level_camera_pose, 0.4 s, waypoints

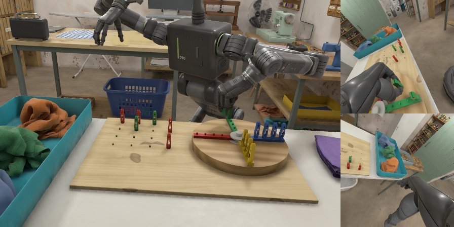R -244 237 1235, 0 100 0, -62 0 -78, 96, tips 15 -12 123, 21 106 124, 4 106 125, -13 107 122, -28 104 102. L 211 404 931, -6 99 14, 99 4 16, 0, tips 15 -35 124, 16 -55 125, 6 -44 63, -10 -42 57, -21 -40 52. Base. Camera 510, 2 42 91, 100 -4 0
R439559559500600500438500422096t500500500i500500500m500500500r500500500l500500500 L553601483494599514599504516000t500500500i500500500m500500500r500500500l500500500 B500500500

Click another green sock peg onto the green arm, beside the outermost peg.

L562604483496599514600503509000t501488496i502512495m500499499r499499499l500499499
